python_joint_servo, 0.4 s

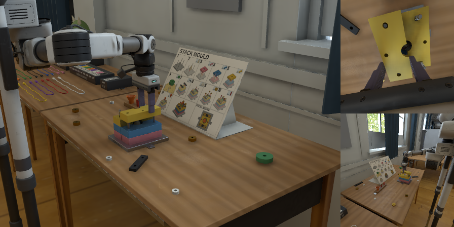R joints 96 100 -92 131 -83 82 35, 553 -186 128, 0 0 -100, 1 100 0, 54. Torso joints 654. Base. Camera -130 -1303 564, 54 77 -33, 81 -58 -2
arm.servo_j([1.682, 1.753, -1.602, 2.284, -1.453, 1.424, 0.604])
arm.gripper.move(0.054)
torso.move(0.654)
base.move(0.000, 0.000, 0.000)

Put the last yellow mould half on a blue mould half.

arm.servo_j([1.681, 1.750, -1.610, 2.284, -1.461, 1.421, 0.604])
arm.gripper.move(0.044)
